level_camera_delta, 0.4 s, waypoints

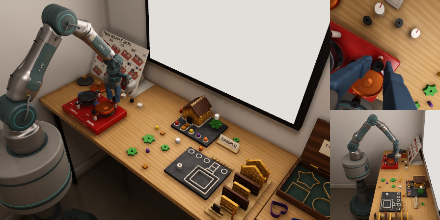R -262 1036 1357, -1 100 0, 89 1 -46, 33. Base. Camera 1139, 0 63 77, 100 0 0

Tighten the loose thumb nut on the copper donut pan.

R502500509500438500500 B500500500
